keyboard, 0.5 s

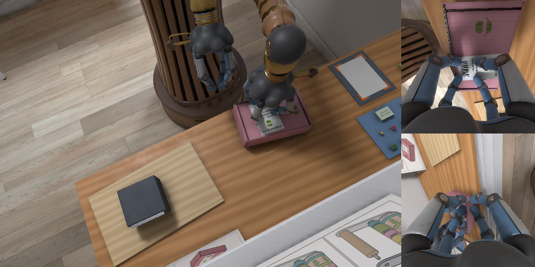R 0 671 405, 12 81 -57, 57 41 71, 18, tips 0 -19 179, 19 0 179, 0 19 179, -19 0 179. L 151 719 345, 1 100 -2, 84 -2 -54, 49, tips 0 34 179, 35 0 179, 0 -35 179, -33 0 178. Base. Camera 1601, -7 94 34, 100 7 0

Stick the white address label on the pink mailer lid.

R> a26 r41 s31 i8 j1 L> d8 r34 z5 ring 0 -1 -1
